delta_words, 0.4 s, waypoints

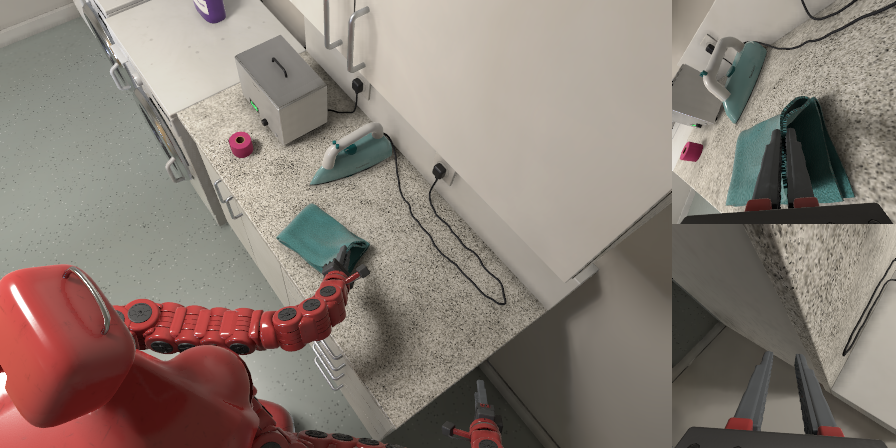R 372 1295 214, 20 66 72, 5 -74 67, 27. L 30 1212 566, 16 53 83, 64 59 -50, 5. Camera 1290, 0 88 47, 100 0 0

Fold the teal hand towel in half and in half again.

R right 0 tipaway 0 L right 12 down 26 near 11 tipaway 4 cw 2 tipleft 3 close 4
